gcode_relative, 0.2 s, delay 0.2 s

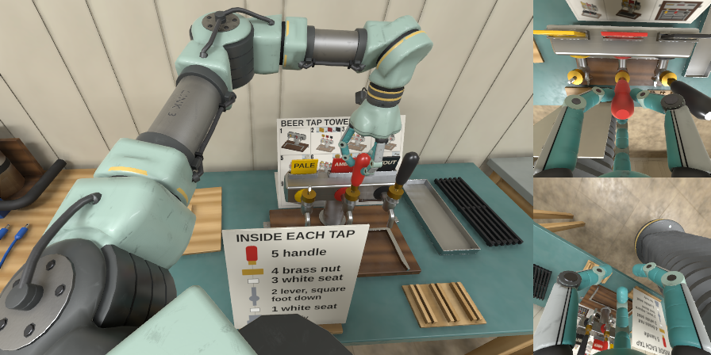R 396 -259 369, 0 0 -100, -79 62 0, 35, tips 0 -25 147, 22 13 147, -22 13 146. L 551 223 310, 0 0 -100, 98 -19 0, 26, tips 0 21 146, 17 -11 146, -18 -10 146. Base. Head 45 42. Camera 86 59 671, 52 53 -67, 71 -71 0

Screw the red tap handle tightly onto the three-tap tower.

T2 G91 G1 X0.0 Y0.0 Z0.0 A0.2 B0.0 C-23.8 S11.2
